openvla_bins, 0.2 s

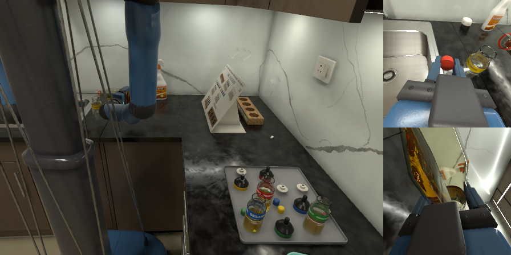R -346 -174 1274, 19 -45 87, 13 -87 -47, 78. L -608 -130 1269, 23 -9 97, 96 17 -21, 31. Base. Camera 616, 5 -88 -48

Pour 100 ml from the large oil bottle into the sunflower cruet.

128 126 128 127 129 125 202 128 128 128 128 128 128 70 128 128 128
